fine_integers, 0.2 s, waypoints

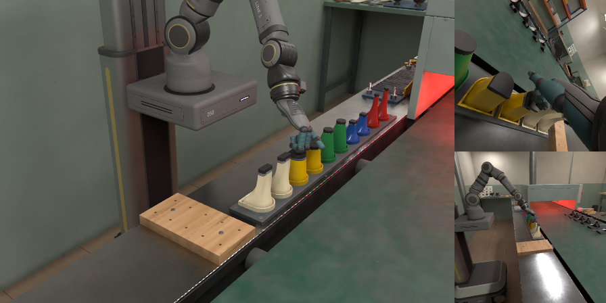R 506 -159 827, -9 -19 -98, 92 -39 -1, 0, tips 53 81 67, 19 42 61, 5 42 64. Base. Camera 966 -959 1277, -56 70 -44, 78 62 0
50646,-15900,82693,25218,16697,-2788,0,5343,8074,6694,1879,4207,6141,456,4222,6422,0,0,0

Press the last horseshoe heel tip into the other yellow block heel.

50624,-15940,81684,25215,16682,-2766,0,5370,8059,6698,1843,4209,6162,458,4220,6411,5,-13,-1
